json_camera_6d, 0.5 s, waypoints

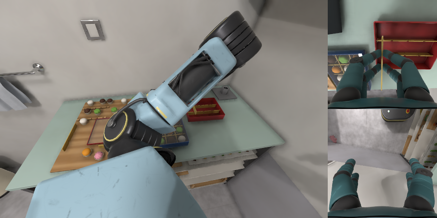R 475 312 131, 0 72 70, -35 -65 67, 112, tips 19 -66 131, 19 66 131, -19 66 131, -19 -66 131. L 162 -59 703, -1 72 69, 100 -6 8, 0, tips 19 6 131, 19 -7 131, -19 -8 131, -19 6 131. Base. Head 70 44. Camera 560, 0 -72 -70
{"right": {"position": [0.475, 0.312, 0.131], "rotation": [-0.937, 0.244, -0.248, -0.348, -0.654, 0.672], "gripper": 0.112, "thumb": [0.019, -0.066, 0.131], "index": [0.019, 0.066, 0.131], "middle": [-0.019, 0.066, 0.131], "ring": [-0.019, -0.066, 0.131]}, "left": {"position": [0.162, -0.059, 0.703], "rotation": [-0.098, -0.690, 0.717, 0.995, -0.063, 0.075], "gripper": 0.000, "thumb": [0.019, 0.006, 0.131], "index": [0.019, -0.007, 0.131], "middle": [-0.019, -0.008, 0.131], "ring": [-0.019, 0.006, 0.131]}, "base": [0.000, 0.000, 0.000], "head": [1.215, 0.771]}

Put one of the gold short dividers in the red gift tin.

{"right": {"position": [0.475, 0.312, 0.131], "rotation": [-0.937, 0.244, -0.249, -0.348, -0.654, 0.672], "gripper": 0.112, "thumb": [0.019, -0.066, 0.131], "index": [0.019, 0.066, 0.131], "middle": [-0.019, 0.066, 0.131], "ring": [-0.019, -0.066, 0.131]}, "left": {"position": [0.242, -0.059, 0.749], "rotation": [-0.088, -0.694, 0.714, 0.996, -0.067, 0.057], "gripper": 0.000, "thumb": [0.019, -0.003, 0.126], "index": [0.019, 0.008, 0.123], "middle": [-0.019, 0.007, 0.123], "ring": [-0.019, -0.007, 0.124]}, "base": [0.000, 0.000, 0.000], "head": [1.212, 0.771]}
